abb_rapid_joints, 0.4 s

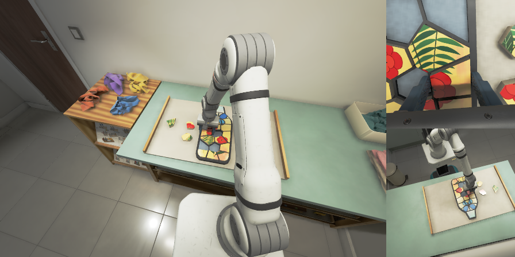R joints -15 39 113 0 28 -159, 534 123 37, 0 0 -100, 11 99 0, 63. Torso joints 514. Base. Camera -1 157 739, 62 5 -79, 9 -100 0
MoveAbsJ [-14.6,39.4,112.9,0.1,27.5,-159.0], vmax, fine, tool0;
g_MoveTo 62.9;
Set_torso [514.4];
Set_base [0.0,0.0,0.0];

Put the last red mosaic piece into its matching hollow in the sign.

MoveAbsJ [-15.4,36.8,111.5,0.3,31.9,-156.3], vmax, fine, tool0;
g_MoveTo 70.9;
